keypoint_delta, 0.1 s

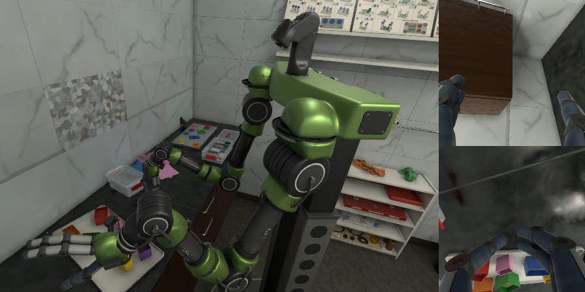R -307 760 929, -7 96 -28, 88 -7 -47, 14, tips 0 -16 146, 12 15 146, -12 15 146. L -317 466 309, -93 14 -33, 10 98 14, 126, tips 0 75 145, 12 -74 147, -12 -74 147. Base. Camera 866, 3 46 89, 100 -6 0

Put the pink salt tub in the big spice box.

R452503435507497484503498497t500500500i500500500m500500500 L500500500500500500500500499i500500500m500500500 B500500500
